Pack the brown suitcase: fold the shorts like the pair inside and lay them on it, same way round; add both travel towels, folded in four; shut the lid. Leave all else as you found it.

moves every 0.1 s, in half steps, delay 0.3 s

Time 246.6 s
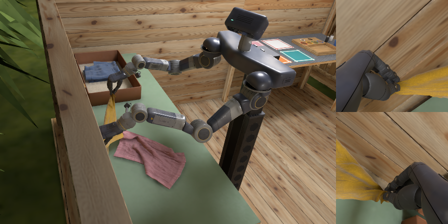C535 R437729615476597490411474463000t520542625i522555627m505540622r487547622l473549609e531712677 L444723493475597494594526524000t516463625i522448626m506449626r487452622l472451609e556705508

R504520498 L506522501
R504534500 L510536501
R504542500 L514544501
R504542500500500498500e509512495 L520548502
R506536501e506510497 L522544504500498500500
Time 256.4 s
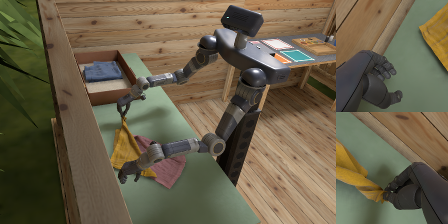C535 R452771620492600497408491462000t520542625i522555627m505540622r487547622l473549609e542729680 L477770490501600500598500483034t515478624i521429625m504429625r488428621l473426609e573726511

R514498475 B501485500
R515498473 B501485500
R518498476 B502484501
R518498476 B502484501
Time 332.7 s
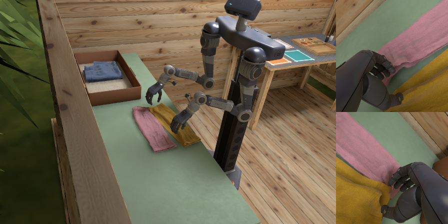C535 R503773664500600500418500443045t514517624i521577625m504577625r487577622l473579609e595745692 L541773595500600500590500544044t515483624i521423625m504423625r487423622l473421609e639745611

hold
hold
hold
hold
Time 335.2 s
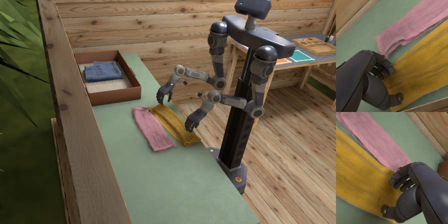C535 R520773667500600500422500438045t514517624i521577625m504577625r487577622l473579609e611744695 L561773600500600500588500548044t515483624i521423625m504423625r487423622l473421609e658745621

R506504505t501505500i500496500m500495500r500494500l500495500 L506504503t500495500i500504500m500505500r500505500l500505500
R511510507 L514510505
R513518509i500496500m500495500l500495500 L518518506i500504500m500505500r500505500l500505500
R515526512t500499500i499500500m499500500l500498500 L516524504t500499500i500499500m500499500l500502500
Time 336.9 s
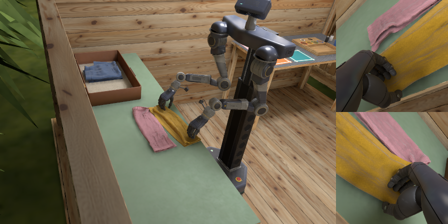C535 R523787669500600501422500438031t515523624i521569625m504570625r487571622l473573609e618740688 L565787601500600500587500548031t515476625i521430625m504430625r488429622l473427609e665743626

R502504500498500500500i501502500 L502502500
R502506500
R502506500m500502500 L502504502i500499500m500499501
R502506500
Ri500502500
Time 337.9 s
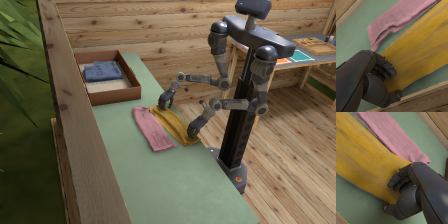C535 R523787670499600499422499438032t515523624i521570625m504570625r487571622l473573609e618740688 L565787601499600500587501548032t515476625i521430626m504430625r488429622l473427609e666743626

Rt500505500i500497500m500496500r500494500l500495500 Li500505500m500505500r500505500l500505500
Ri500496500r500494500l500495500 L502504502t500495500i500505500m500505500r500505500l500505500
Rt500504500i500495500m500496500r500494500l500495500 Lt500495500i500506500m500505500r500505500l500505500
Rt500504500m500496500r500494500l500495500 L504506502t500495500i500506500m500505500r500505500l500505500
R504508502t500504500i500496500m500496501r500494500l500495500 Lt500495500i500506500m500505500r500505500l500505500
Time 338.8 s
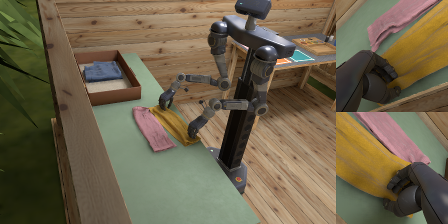C535 R522787669499600499422499438019t515531624i521565625m504565625r487560622l472564609e618740688 L565787601499600500587501548015t515468625i521438626m504438625r488438622l472436609e665743626

Rt500507499i500499499m500495500r501494500l500495500 Lt499493499i500509498m500505500r500506500l500505500
Rt501512497i500492498m500496499r501501500l500499500 Lt499493499i500505498m500506499r500506500l500505500
R504508504t503530488i499482494m500491497r500502500l500499500 L504506504t499497499m500506499r500506500l500506500
Rt506543476i499474489m501487494 Lm500506499l500505500
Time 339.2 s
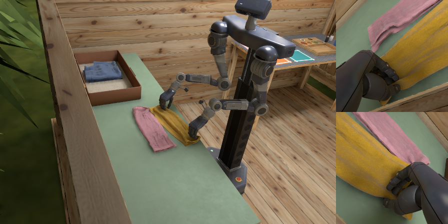C535 R522787669499600499422499438015t515532625i521562626m504562626r487553622l472557609e618740688 L565787601499600500587501548005t516464625i521444627m504443626r487445622l472443609e665743626

Rt507545473i499473488m501486494r500501500 Lt500487496i499508497m500503498
Lt503469487i498516493m501506496
L504504502t505455475i497525488m501511493
Rm501488495r500499500 Lt507452471i497528486m501513493
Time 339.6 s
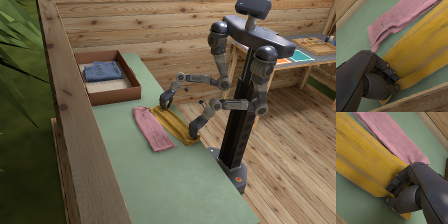C535 R523787669499600499422499438004t516539624i520559625m504558624r487553622l472555609e618740688 L565787601499600500587501548003t516464625i522446626m504447626r487452622l472450609e665743626

Ri499474488 L502506502
Rl500499500
L502506502t506453470i497529485
R502510500r500499500 Lm500514493
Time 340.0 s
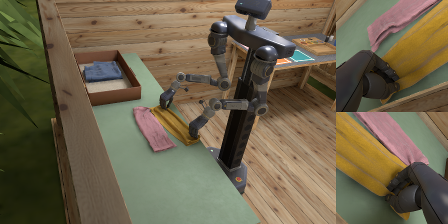C535 R523787669499600499422499438002t516541623i520558625m504558624r488553622l472555609e618740688 L565787601499600500588501548000t516461625i522445627m504446625r487452622l472451609e665743626

hold
Li497530485
R502508500 Lt507453470
hold
Lt507452470i497530485
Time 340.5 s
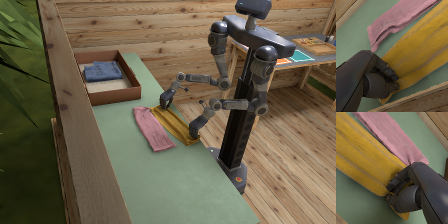C535 R522787669499600500422499438002t517541623i522558625m505558624r488552622l472554609e618740688 L565787602499600500588501548000t515461625i521445627m501447625r487452622l472451609e665743626

Lm504513493
L502504500
Lm504514493
L502506502
Rt505541474
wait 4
R502500500 L502498500
R502490500 L502488500
R500478500500502500500 L500476500500502498500
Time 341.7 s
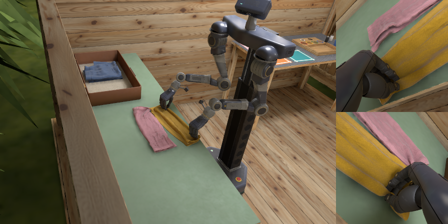C535 R522787669499600500422499438002t517541623i522558625m505558624r488552622l472554609e618740688 L565787601499600500587501548000t515461625i521445627m501448625r487452622l472451609e665743626

R498466500500504500500m500487494 L498466500
R496462498500504500500 L496460498t507451470i497531484
R494462497502504500500e487504507 L496462498
R494464497500504498500 L494464497500500498500
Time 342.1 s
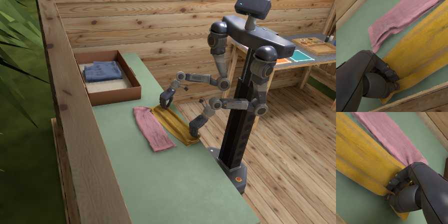C535 R522785669500600500421500438002t517541623i522558626m505558625r488552622l472554609e617740688 L565785601500600500588500548000t515461625i521445627m501448625r487452622l472451609e665744626

R492464497500506498500 L490464495
R488464497500506500500 L488466495
R486464495e467516545 L489466493
R484466494500504500500e452520582 L487464493500502500500
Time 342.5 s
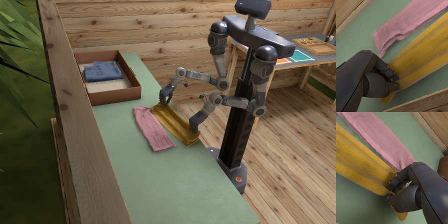C535 R521776668501600500419501441002t516541623i522558626m505558625r488552622l472554609e614742691 L563775601501600500588499548000t515460625i521445627m501448625r487452622l472451609e660745622

R484466494500504500500e427518628 L483466492
R482470496500504500500e407504646 L479468492
R479468490498504500500e405488613 L479468492
R478472494498506500500e421482571 L477470490
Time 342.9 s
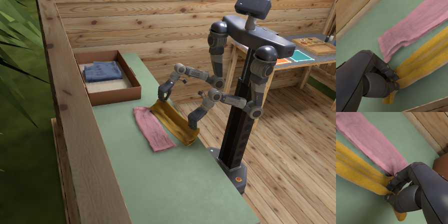C535 R518769667501600501417501444002t516541623i522558626m505558625r488552622l472554609e607745701 L561769599501600500588499547000t515460625i521445627m501448625r487453622l472451609e656746620

R479470488498506500500 L477474488500502500500
R481474490500506500500 L479476486
R481478492 L479476486
R481480492500504500500 L475478488
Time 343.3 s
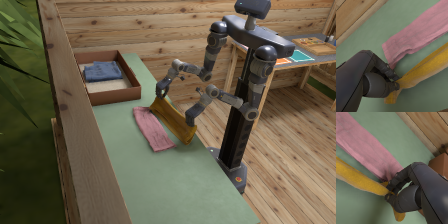C535 R512761665501600500415501447002t516541623i522558626m505558625r488552622l472554609e584743727 L555761597501600500588499547000t515460625i521445627m501448625r487453622l472451609e645746613

R479482492500506500500 L475480488
R479484490498506502500 L473482485500502502500
R479484490498504502500 L471484485
R479486492500504500500 L472484483
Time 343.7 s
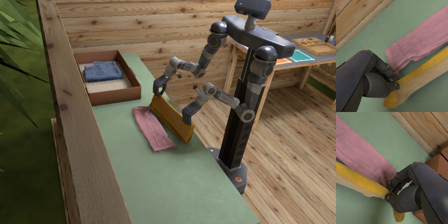C535 R508757663501600501414501449002t516541623i522558626m505558625r488552622l472554609e576740729 L550757594501600500589499546000t515460625i521445627m501448625r487453622l472451609e639745609

R477488492500506500500 L471486485
R483492492 L477488488500502500500
R490494495 L485492492
R496496498 L494496495
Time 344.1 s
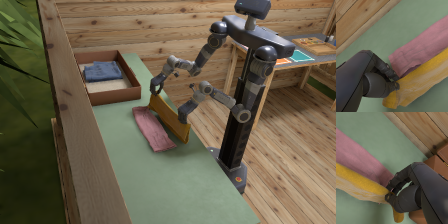C535 R503754661501600500412501453002t516541623i522558626m505558625r488552622l472554609e568737729 L543753591501600500589499545000t515460625i521445627m501448625r487453622l472451609e632744605

L500498498
hold
hold
hold
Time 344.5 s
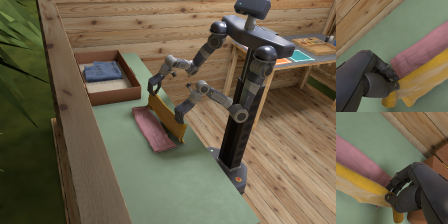C535 R500753660501600500411501454002t516541623i522558625m505558625r488552622l472554609e564736729 L539752589501600500590499544000t515460625i521445627m501448625r487453622l472451609e628742602

hold
R502498502500502500500
hold
hold
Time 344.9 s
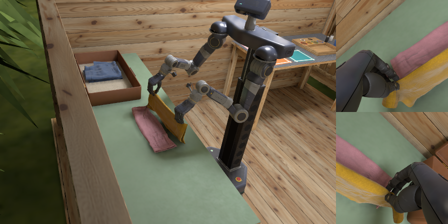C535 R500753660501600500411501454002t516541623i522558626m505558625r488552622l472554609e564736729 L539752589501600500590499545000t515460625i521445627m501448625r487453622l472451609e628742602

hold
hold
hold
hold
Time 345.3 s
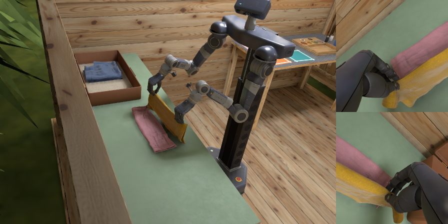C535 R500753660501600500411501455002t516541623i522558625m505558625r488552622l472554609e564736729 L539752589501600500590499545000t515460625i521445627m501448625r487453622l472451609e628742602

hold
hold
hold
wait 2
R502502500 L498504500
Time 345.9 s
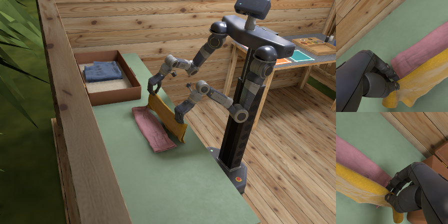C535 R500753660501600500411501455002t516541623i522558625m505558625r488552622l472554609e564736729 L539752589501600500590499545000t515460625i521445627m501448625r487453622l472451609e628742602

R500506498 L494510497
R496508498502500502500 L490514495
R492508495 L485514490
R490506495500502500500 L481510490
R488502495500504500500 L479504490498502502500
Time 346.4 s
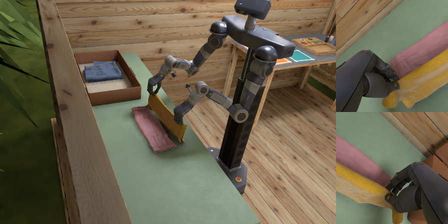C535 R499754659501600500411501455002t516541623i522558625m505558625r488552622l472554609e565736729 L538753588501600500590499545000t515460625i521445627m501448625r487453622l472451609e628742602

R486500495 L479500490498504502500
R486500495500504502500 L477500490500504500500
R486498495500504502500 L475500488502504500500
R485498492500504500500 L475500488500504500500
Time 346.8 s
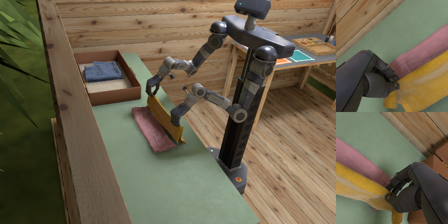C535 R497755658500600501410501456002t516541623i522558625m505558625r488552622l472554609e563735728 L533756586500600499590500544000t515460625i521445627m501448625r487453622l472451609e626741601

R485498492500504500500 L473500485500504500500
R485500492500504500500 L471498485500504502500
R486498495500504500500e482488498 L479498490
R492498497e486490501 L487498493500502500500
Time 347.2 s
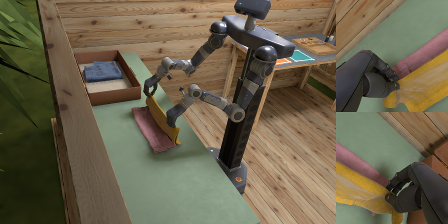C535 R492755657500600501409500459002t516541623i522558625m505558625r488552622l472554609e559733726 L526756583501600500592499540000t515460625i521445627m501448625r487453622l472451609e620738598

R498498500
L500498498
R502498500
hold
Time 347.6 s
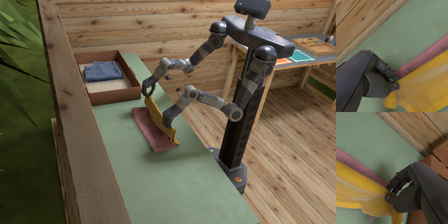C535 R490755656500600501408500461002t516541623i522558625m505558625r488552622l472554609e557732726 L522756581501600500592499539000t515460625i521445627m501448625r487453622l472451609e617737597

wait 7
R502490500 L504486500
R504482500500498500500 L504472500
R506472503 L506460501500498502500
R506468505498496502500 L510452503500496502500
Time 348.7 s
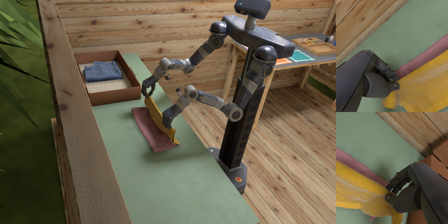C535 R490755655500600501408500461002t516541623i522558625m505558625r488552622l472554609e556732726 L522755581501600500592499539000t515460625i521445627m501448625r487453622l472451609e617736596

R510470505498496502500 L516458506500496500500
R514478505500498500500 L520470506500496500500
R519484508500498500500 L531480511500496500500
R527488511500496500500 L543486516
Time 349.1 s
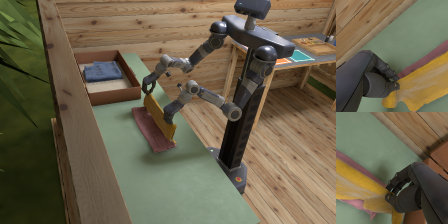C535 R491749656499600500409499459002t516541623i522558626m505558625r488552622l472554609e555731727 L524746582500600500591500541000t515460625i521445627m501448625r487453622l472451609e615735595

R527492509 L541492516500498500500
R521494508 L531494511
R512498505 L518498506
hold
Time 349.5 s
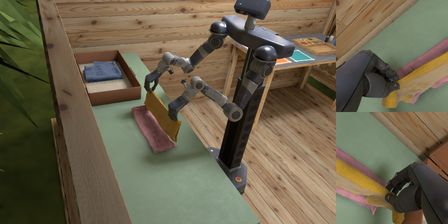C535 R495746658499600500410499457002t516541623i522558626m505558625r488552622l472554609e557731728 L530743584499600500590501543000t515460625i521445627m501448625r487453622l472451609e617737597

hold
hold
hold
hold
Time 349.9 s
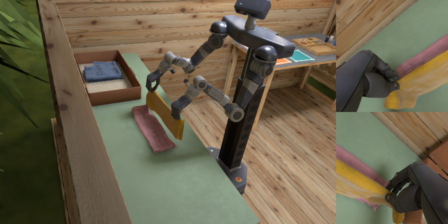C535 R497746658499600500410499457002t516541623i522558626m505558625r488552622l472554609e558732728 L533743585500600500590501543000t515460625i521445627m501448625r487453622l472451609e620738598

hold
hold
hold
hold
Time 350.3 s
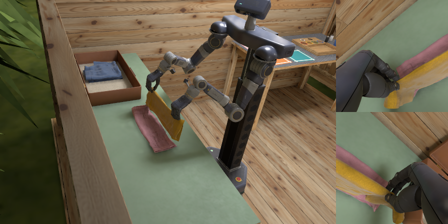C535 R497746658499600500410499457002t516541623i522558626m505558625r488552622l472554609e558732728 L533743585500600500590500543000t515460625i521445627m501448625r487453622l472451609e619738598

hold
hold
hold
hold
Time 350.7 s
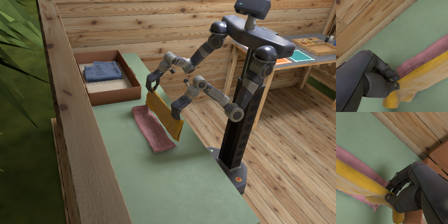C535 R497746658499600500410499457002t516541623i522558626m505558625r488552622l472554609e558732728 L533743585500600500590500543000t515460625i521445627m501448625r487453622l472451609e619738598

hold
hold
hold
hold
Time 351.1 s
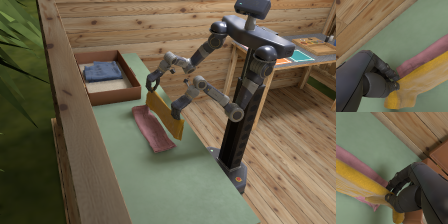C535 R497746658499600500410499457002t516541623i522558626m505558625r488552622l472554609e558732728 L533743585500600500590500543000t515460625i521445627m501448625r487453622l472451609e619738598

hold
hold
hold
hold
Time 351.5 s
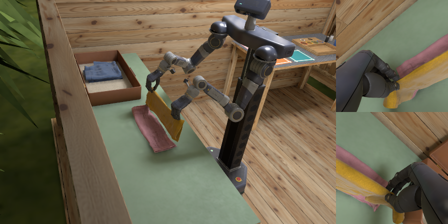C535 R497746658499600500410499457002t516541623i522558626m505558625r488552622l472554609e558732728 L533743585500600500590500543000t515460625i521445627m501448625r487453622l472451609e619738598

hold
hold
hold
hold
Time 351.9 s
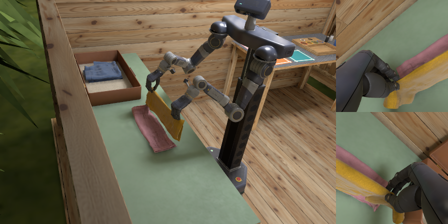C535 R497746658499600500410499457002t516541623i522558626m505558625r488552622l472554609e558732728 L533743585500600500590500543000t515460625i521445627m501448625r487453622l472451609e619738598

hold
hold
hold
hold
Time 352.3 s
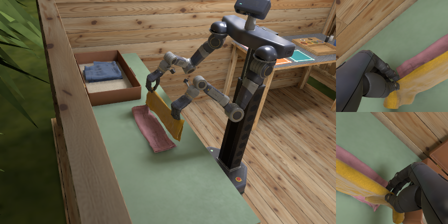C535 R497746658499600500410499457002t516541623i522558626m505558625r488552622l472554609e558732728 L533743585500600500590500543000t515460625i521445627m501448625r487453622l472451609e619738598

hold
hold
hold
hold
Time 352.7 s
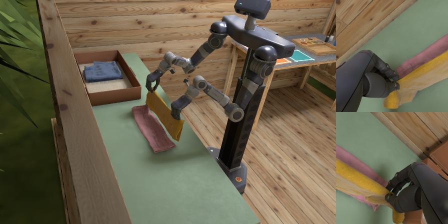C535 R497746658499600500410499457002t516541623i522558626m505558625r488552622l472554609e558732728 L533743585500600500590500543000t515460625i521445627m501448625r487453622l472451609e619738598

hold
R502498500
Re508510483
Re520522464
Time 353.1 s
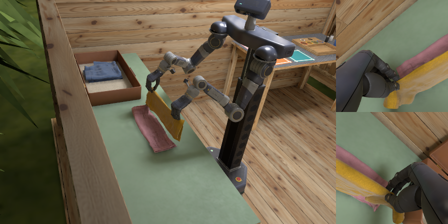C535 R497746658499600500410499457002t516541623i522558626m505558625r488552622l472554609e558732728 L533743585500600500590500543000t515460625i521445627m501448625r487453622l472451609e619738598

Re524524458
Re524520460
Re522518460
Re520514462
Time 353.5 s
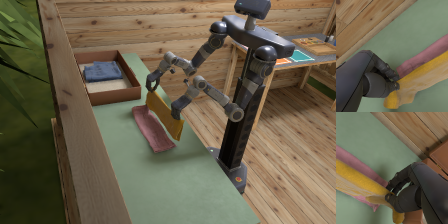C535 R497746658500600500410500457002t516541623i522558626m505558625r488552622l472554609e561735724 L533743585500600500590500543000t515460625i521445627m501448625r487453622l472451609e619738598

Re518512464
Re517510466
Re515508467
R500502500 L500504498
